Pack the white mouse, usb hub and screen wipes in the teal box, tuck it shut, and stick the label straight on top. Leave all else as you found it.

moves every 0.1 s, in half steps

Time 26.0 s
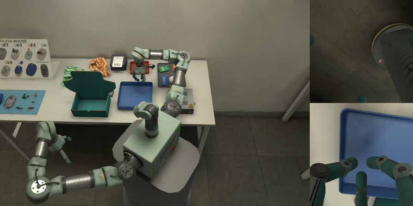C553 R468819543501600501455501411015t500486647i514508647m486508647e538771542 L367809402500600500532500595142t500582647i571459647m429459647e377754333

R435498411498544501500t500506500i495497500m505497500
R460498445498528501500t500506500i495497500m505497500
Rt500506500i495497500m505497500
R493498488t500505499i495497499m506497499
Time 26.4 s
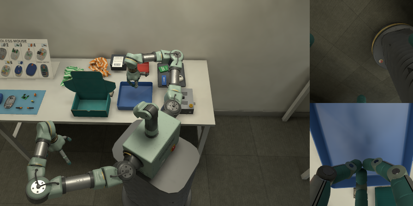C553 R460819532501600501439501421002t500493647i509505647m492505647e528770544 L367809402500600500532500595142t500582647i571459647m429459647e377754333

Rt500502499i497498498m503498498
R501498497t500505497i494496496m506496496
Ri494496497
R504498502t500505498
R517498518500492500500t500503499i496498498m504497498
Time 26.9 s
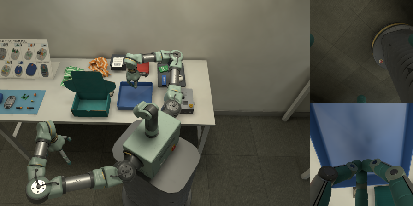C553 R460819531500600500439500421000t500494647i507504647m493504647e528770544 L367809402500600500532500595142t500582647i571459647m429459647e377754333

R533498539500480500500t500498499i500500499m500499499
R559496572500462500500t500494500i504502500m496502500 L502498499
R581496601500448500500t500496500i502501500m498501500
R598498621500436500500t500493500i506503500m494503500
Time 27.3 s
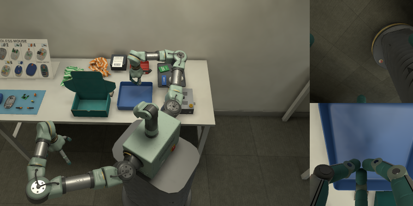C553 R466819540500600500451500413006t500489647i509505647m491505647e536771542 L367809402500600500532500595142t500582647i571459647m429459647e377754333

R607498632500432500500t500497500i503502500m497502500
R610498637500428500500t500494500i506503500m494504500
R613498638500426500500t500497500i503502500m497502500
R614498640502424499500t500494500i505503500m494503500
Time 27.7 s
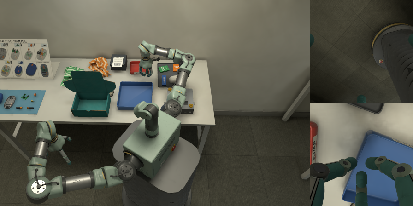C553 R482819561500600499485499401017t500483647i514508647m486508647e548774540 L367809402500600500532500595142t500582647i571459647m429459647e377754333

R614498640502424499500t500497500i503502500m497502500
R614498640502424499500t500494500i505503500m495503500e511496496
R613500638502426499500t500497500m497502500e499488498
R607510632502424499500t500494500i505503500m495503500
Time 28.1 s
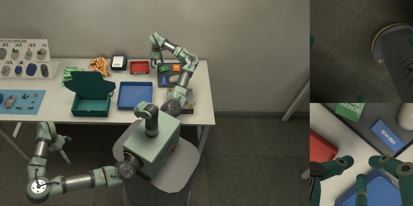C553 R499820583500600499524499403028t500478647i519511647m481511647e552775538 L367808403500600500532500595142t500582647i571459647m429459647e377754333

R598526621503422501500t500497500m497502500
R573554591503426501500t500495500i505503500m495503500
R550578561503432501500i503502500m497502500
R526588531503442498500t500489500i509505500m490505500
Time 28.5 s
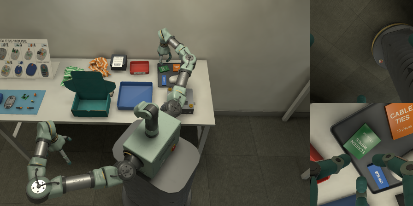C553 R512827599500600499559499419039t500472647i524514647m476514647e549774539 L367809403500600500532500595142t500582647i571459647m429459647e377754333

R513582513502454499500t500482500i515509500m485509500
R504558502503470501500t500483500i516509500m484509500
hold
Rm495503500
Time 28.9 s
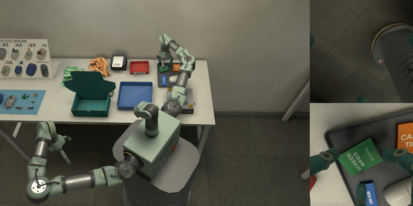C553 R513838601500600500574500433075t500454647i539523647m461523647e549778540 L367809403500600500532500595142t500582647i571459647m429459647e377754333

R501500497i502501500
hold
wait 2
R500514493
R499534491
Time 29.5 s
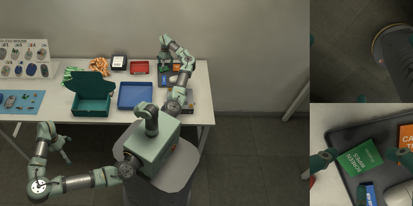C553 R513839601500600500575500433078t500453647i541524647m459524647e549778539 L367809403500600500532500595142t500582647i571459647m429459647e377754333

R501548490
R500548493
R500534493
R500518496
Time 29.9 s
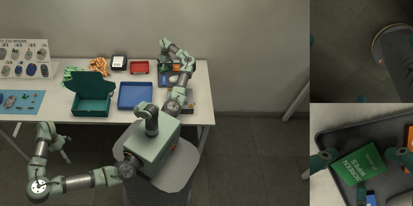C553 R513846600500600500574500433078t500453647i541524647m459524647e549780539 L367809403500600500532500595142t500582647i571459647m429459647e377754333

hold
hold
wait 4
R499496498
hold
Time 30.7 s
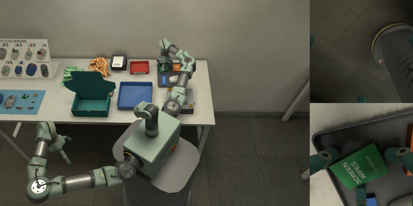C553 R513847600500600500574500433078t500453647i541524647m459524647e550781539 L367809403500600500532500595142t500582647i571459647m429459647e377754333

hold
hold
Rt500504500i496498500m504498500
Rt500505500i496497500m504497500
Rt500505500i496497500m504497500
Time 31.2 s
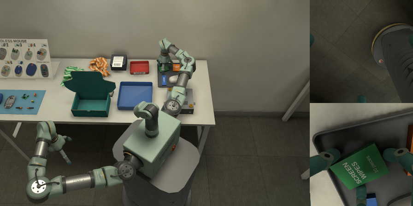C553 R513847600500600500574500433071t500457647i538522647m462522647e549780539 L367809403500600500532500595142t500582647i571459647m429459647e377754333

Rt500505500i496497500m504497500
Rt500505500i495498500m505497500
Rt500506500i495498500m505498500
Rt500501500i499500500m501500500
Rt500504499i495497499m506497499
Rt500508498i490493497m511493497
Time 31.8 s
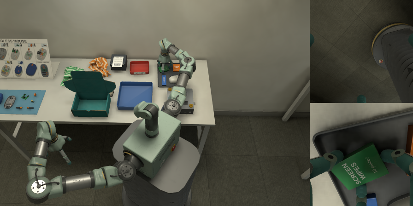C553 R513847600500600500574500433064t500461647i535520647m465520647e549780539 L367809403500600500532500595142t500582647i571459647m429459647e377754333

Rt500511497i486492496m514491496
R501492497i488493497
R501478497i490495497
R501456497500504500500
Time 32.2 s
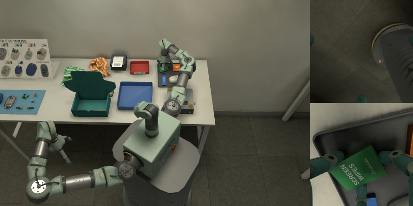C553 R513847600500600500574500433059t500463646i532518646m467520647e549780539 L367809403500600500532500595142t500582647i571459647m429459647e377754333

R501428497500514500500
R500402496500526500500i491495498m511491496
R492378486500544500500
R480366470500560500500
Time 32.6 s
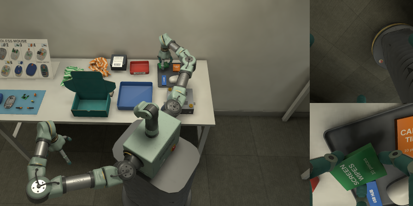C553 R513835600500600500567500426059t500463646i531518646m467519646e550777539 L367809403500600500532500595142t500582647i571459647m429459647e377754333

R455384441500570500500
R432416410499576498500
R414452384499576498500i492495498m511490497
R404476371499572498500e505496497
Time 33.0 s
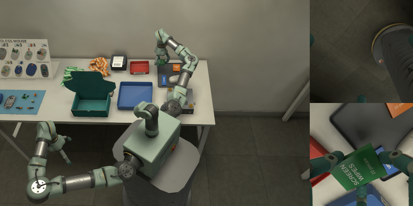C553 R504820589500600500535500406059t500462646i531518646m467519646e552775538 L367809402500600500532500595142t500582647i571459647m429459647e377754333

R398488365500570500500e496492500
R396494362500570500500e482490506
R395496360498570501500
R395498360498568501500m511489496
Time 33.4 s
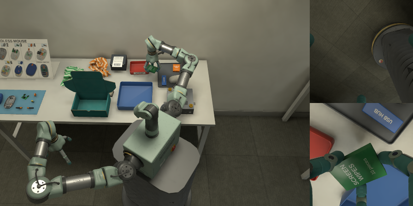C553 R488819569501600501498501400059t500462646i531518646m467519646e551774538 L367809402500600500532500595142t500582647i571459647m429459647e377754333

R395498360498568501500
R395500360498568501500
R397498363498568501500
R403498369498564501500
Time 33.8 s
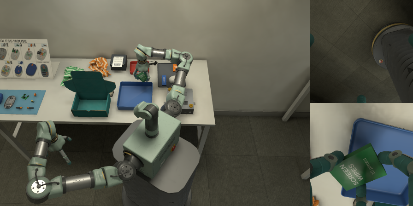C553 R472819548501600501464501407059t500462646i531518646m467519646e541772541 L367809402500600500532500595142t500582647i571459647m429459647e377754333

R417498389498556501500
R436500412498544501500
R459500443498528501500e453492507
hold
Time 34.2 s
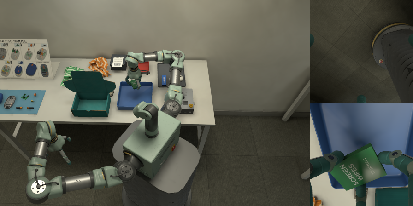C553 R461819533501600501441501419059t500462646i531518646m467519646e530770543 L366809402500600500532500595142t500582647i571459647m429459647e377754333

hold
R500496496i494495498m511489496
hold
hold
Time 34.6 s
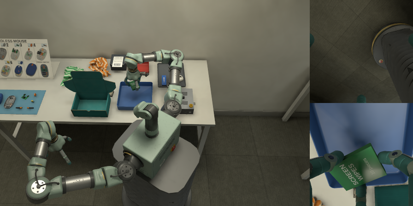C553 R460819532500600500439500421059t500462646i531518646m467518646e529770543 L367809402500600500532500595142t500582647i571459647m429459647e377754333

B500501499
B504506491
B510515477
B517526460
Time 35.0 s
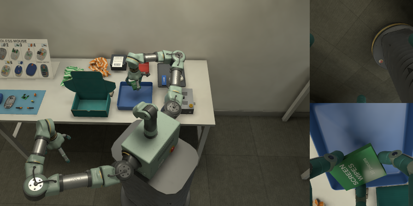C553 R462819532500600500436500423059t500462646i531518646m467518646e530770541 L364808407500600500537501593142t500582647i571459647m429459647e372754335

B524536446
B529543435
B532546429
B533547428
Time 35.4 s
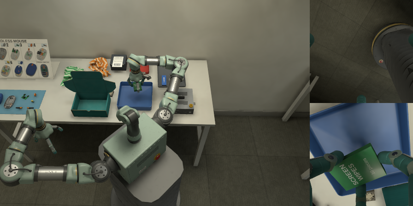C553 R465819528501600500423500437059t500462646i531518646m467518646e534770526 L345809423500600500553500585142t500582647i571459647m429459647e343754351

Ri495496499m511489496 B531545431
B528540438
B522532449
B516523463
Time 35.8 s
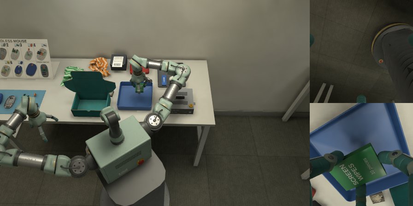C553 R469819525501600500413501450059t500462646i531518646m467518646e537770510 L332809442500600500567500575142t500582647i571459647m429459647e317754372

B508512480
hold
hold
hold
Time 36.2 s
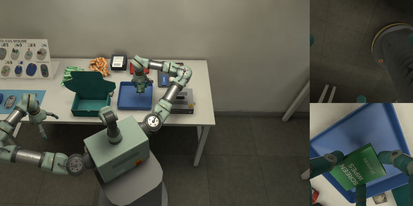C553 R471819525500600500412500452059t500462646i531518646m467518646e538770507 L333808445500600500568500573142t500582647i571459647m429459647e313754377

hold
hold
hold
hold
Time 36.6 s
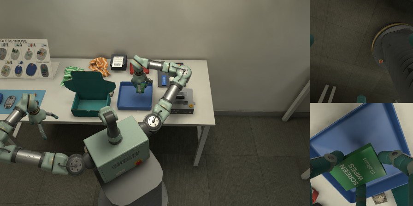C553 R470819525501600500412500452059t500462646i531518646m467518646e537770507 L332809445500600500568500573142t500582647i571459647m429459647e313754377

Ri496495499
hold
hold
hold
R481498488
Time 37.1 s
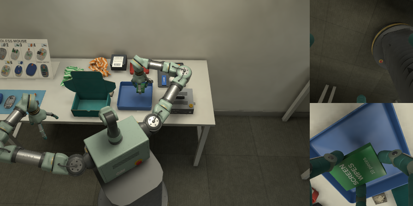C553 R470819525500600500412500452059t500462646i532517646m467518646e537770507 L332809445500600500568500573142t500582647i571459647m429459647e313754377

R458500476
R421500461
R391502446
R367502437
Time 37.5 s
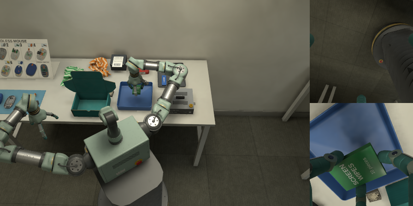C553 R461819520501600500412500452059t500462646i532517646m467518646e530769511 L332809445500600500568500573142t500582647i571459647m429459647e313754377

R354504431
R345504436
R341504444
R337504457
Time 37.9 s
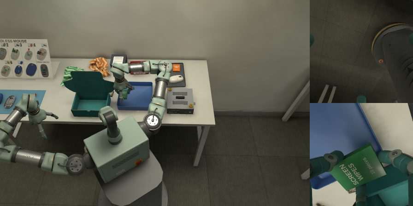C553 R438820511501600500412501452059t500462646i532517646m467518646e507768519 L332809445500600500568500573142t500582647i571459647m429459647e313754377

R334504468501502502500
R332504484
R331504494
R332504503
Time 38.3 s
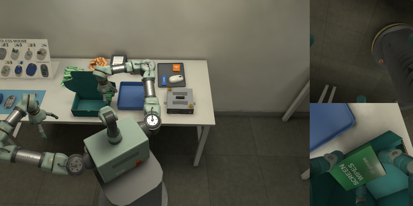C553 R412821508501600500412501453059t500462646i532517646m467518646e481768519 L332809445500600500568500573142t500582647i571459647m429459647e313754377

R333504504
R336502507
R345502506
R370500505
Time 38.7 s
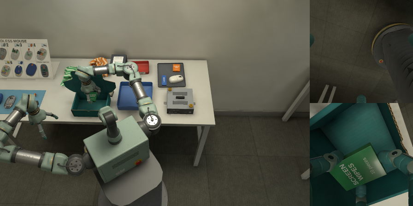C553 R387822508501600500412501453059t500462646i532517646m467518646e456768513 L332809445500600500568500573142t500582647i571459647m429459647e313754377

R400500504
R439498504
R469496502
hold
